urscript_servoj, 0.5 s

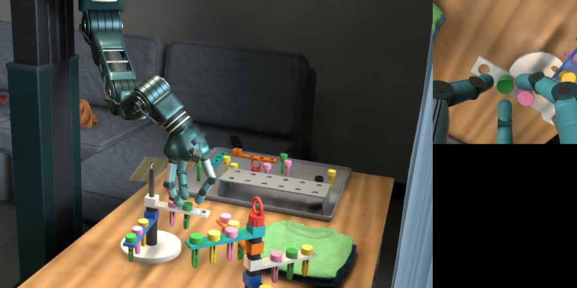R joints 51 61 52 34 -84 129, 528 -446 146, 8 -4 -100, -99 -9 -8, 31, tips 0 -24 152, 21 12 153, -21 12 152. Torso joints 535. Base. Camera 965 -1640 702, -28 90 -32, 95 31 5
servoj([0.8896, 1.0725, 0.9125, 0.5984, -1.4732, 2.2439])
rq_move(201)
set_thumb([0.000, -0.024, 0.152])
set_index([0.021, 0.012, 0.153])
set_middle([-0.021, 0.012, 0.152])
set_torso([0.535])
set_base([0.000, 0.000, 0.0000])

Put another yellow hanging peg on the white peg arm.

servoj([0.7656, 0.9655, 1.2348, 0.5647, -1.6250, 2.4198])
rq_move(192)
set_thumb([0.000, -0.027, 0.153])
set_index([0.023, 0.013, 0.153])
set_middle([-0.023, 0.013, 0.152])
set_base([0.000, 0.000, 0.0005])
